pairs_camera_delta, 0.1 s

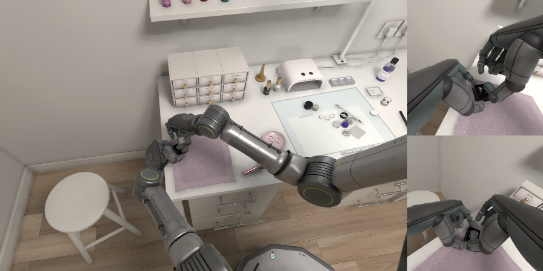R -100 27 888, -21 63 75, -59 -69 42, 16, tips 20 32 128, 20 80 130, 8 52 88, -12 48 78, -25 46 71. L -105 57 920, 54 1 84, 64 64 -42, 30, tips 18 -23 148, 18 -90 149, 7 -52 89, -12 -48 79, -26 -47 71. Camera 818, -1 -56 -83

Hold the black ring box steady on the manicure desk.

R: position x=+0 y=+0 z=+0 grip=-2 thumb thumb_x=+0 thumb_y=+1 thumb_z=+0 index index_x=+1 index_y=-3 index_z=+0 middle middle_x=+0 middle_y=+0 middle_z=+0 ring ring_x=+0 ring_y=+0 ring_z=+0 little little_x=+0 little_y=+0 little_z=+0 | L: position x=+0 y=+0 z=+0 grip=-5 thumb thumb_x=-1 thumb_y=-4 thumb_z=+0 index index_x=+0 index_y=+4 index_z=+0 middle middle_x=+0 middle_y=+0 middle_z=+0 ring ring_x=+0 ring_y=+0 ring_z=+0 little little_x=+0 little_y=+0 little_z=+0
